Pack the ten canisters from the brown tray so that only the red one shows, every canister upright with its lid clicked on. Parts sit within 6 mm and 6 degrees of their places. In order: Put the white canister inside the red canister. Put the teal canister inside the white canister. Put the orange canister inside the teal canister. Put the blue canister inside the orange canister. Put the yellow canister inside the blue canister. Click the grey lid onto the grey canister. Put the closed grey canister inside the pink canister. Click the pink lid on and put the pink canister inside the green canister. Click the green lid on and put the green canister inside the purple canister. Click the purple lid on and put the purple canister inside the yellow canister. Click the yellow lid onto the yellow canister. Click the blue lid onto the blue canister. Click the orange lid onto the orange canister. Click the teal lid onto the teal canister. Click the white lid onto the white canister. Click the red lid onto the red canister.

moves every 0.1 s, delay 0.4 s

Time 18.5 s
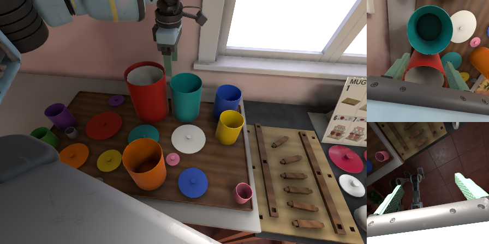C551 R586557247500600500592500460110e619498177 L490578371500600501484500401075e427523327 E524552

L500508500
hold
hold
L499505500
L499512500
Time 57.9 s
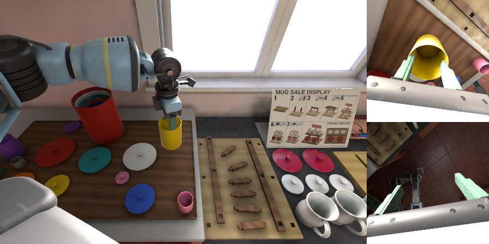C543 R585560245500600500592500460110e619501175 L484599356500600501536501407054e416533324 E524543

L468458510e482487490
L469459510e484488490
L470462510
L470465510
L466474510
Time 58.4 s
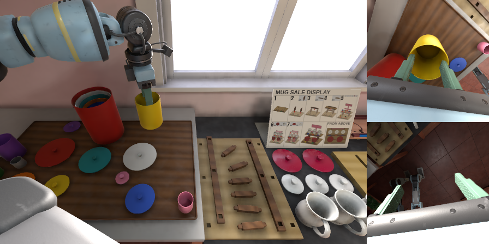C543 R586560245500600500592500460110e619501175 L467577362500600501536501407054e404525319 E524543

L459481513
L455486514
L452487515
L451489516
L451493516e490499493
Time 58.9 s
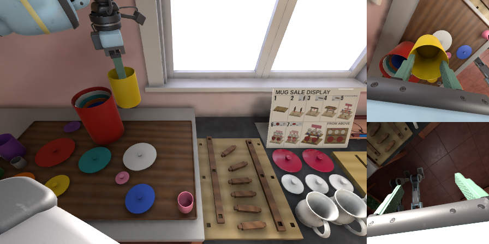C543 R586560245500600500592500460110e619501175 L449559368500600500536500407054e396520315 E524543

L456501514e491500494
L463508511
L476513508
L488515505
L496510501
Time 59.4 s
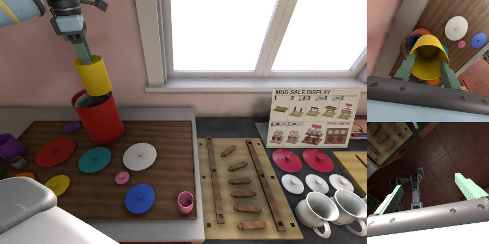C543 R586560244500600500592500460110e619501175 L423554376500600500536500407054e389521310 E524543

hold
hold
hold
hold
hold
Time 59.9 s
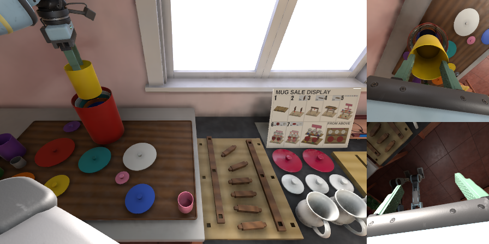C543 R586560245500600500592500460110e619501175 L413560379500600500536500407054e386523309 E524543

hold
L501498501
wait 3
L499508500
L498516500
L498523500
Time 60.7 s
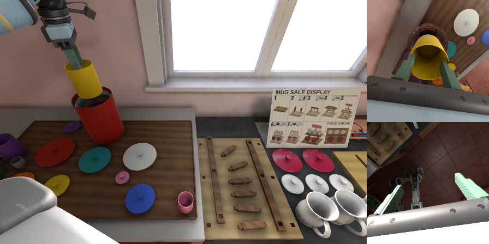C543 R586560245500600500592500460110e619501175 L414559379500600501536501407054e386523309 E524543

L499525500
L500522500
L500518500
L500514500
L500511500
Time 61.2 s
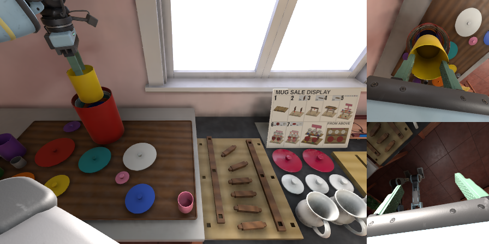C543 R586560245500600500592500460110e619501175 L413566379500600501536501407054e384526309 E524543

L500510500
L500510500
L500511500
L500514500
L500521500
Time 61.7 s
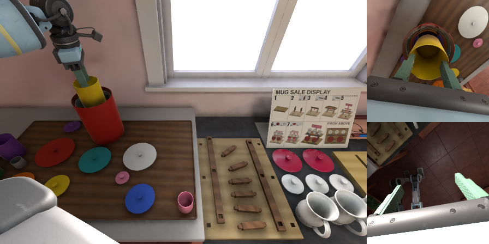C543 R586560245500600500592500460110e619501175 L413575379500600501536501407054e383529308 E524543

L500528500
L501534500e500508501
L501536500e501507501
L500534500
L500532500
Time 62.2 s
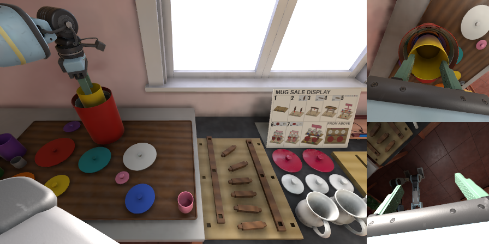C543 R586560245500600500592500460110e619501175 L413583379500600501536501407054e382532308 E524543

L500524500
L500516500
L500511500
L500509500
hold
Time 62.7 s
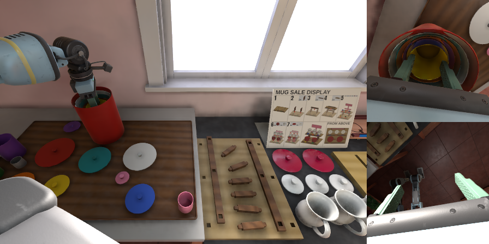C543 R586560245500600500592500460110e619501175 L413602379500600501536501407054e382537309 E524543

hold
hold
hold
L500501500499500500490
L500501500499500500490
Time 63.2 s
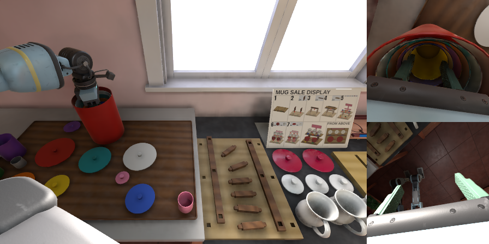C543 R586560245500600500592500460110e619501175 L413608379500600501536501407054e383539310 E524543

L500501500500500500490
L500500500500500500496
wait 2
L500498500
L500491500
L499482500
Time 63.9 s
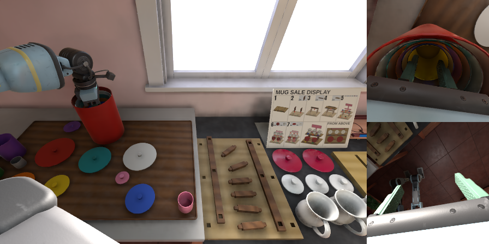C543 R586560245500600500592500460110e619501175 L413608379500600500536500407040e383539310 E524543

L500471500
L500462500
L500457500
L499458498e499484496
L498466491500498500500
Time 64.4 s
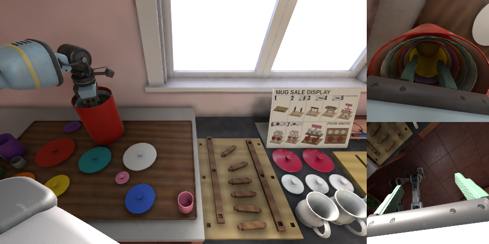C543 R586560245500600500592500460110e619501175 L413604379500600500536500407040e383538309 E524543

L495475482500495500500
L490486469500491500500
L486493457500488500500
L484501449500486500500
L484506447500486500500
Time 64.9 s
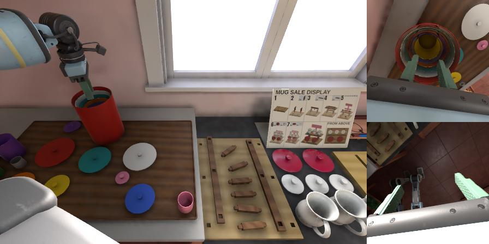C543 R585560245500600500592500460110e619501175 L413584378500600500537500407040e381531307 E524543

L484509449499486500500
L485513451499486500500
L486522455499488500500
L487531459499489500500e484521460
L488535461499489500500
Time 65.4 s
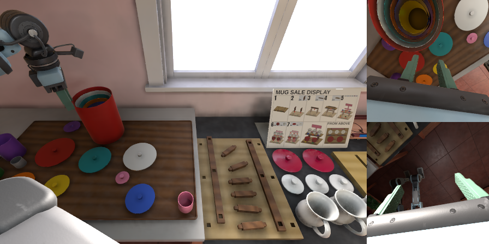C543 R586560245500600500592500460110e619501175 L406581355500600501556501417040e365537290 E524543

L488536460500489499500
L487536459500489500500
L488536459500489500500e494514455
L488537459499489500500e496514453
L488536460500489499500e500512453
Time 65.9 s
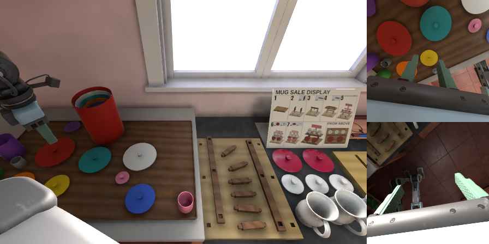C543 R586560245500600500592500460110e619501175 L398594331500600500573501432040e354548269 E524543

L489533463500490500500e501507456
L490530466500491500500e503505460
L492523474500493500500e504504470
L494516482500495500500
L497508491
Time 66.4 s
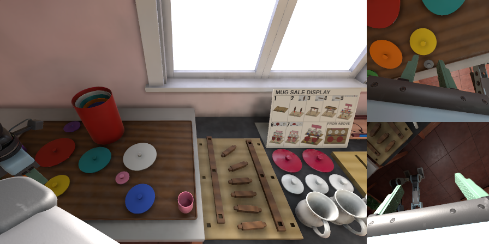C543 R586560245500600500592500460110e619501175 L392614309500600501586500449040e351555243 E524543

L499502498499499500500
hold
L500500501500500500500
L500501500500500500487
L500506500
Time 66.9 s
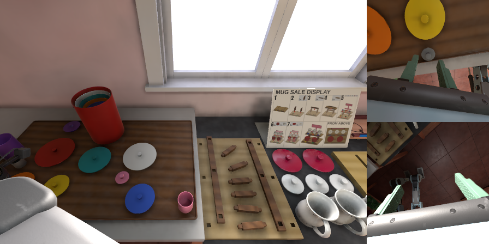C543 R585560244500600500592500460110e619501175 L388624296500600501591500459040e353557229 E524543

L500512500
L501515500e500504501
L501515500
L500513500
L500511500
